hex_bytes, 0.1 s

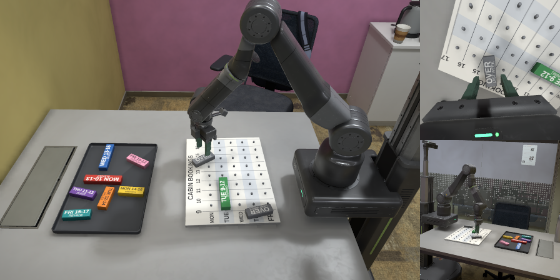R -19 850 963, 0 100 0, 56 0 -83, 48. Base. Camera 932, 1 64 77, 100 -1 0

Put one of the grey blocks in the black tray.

7FD80C82F8008008008FC800800800
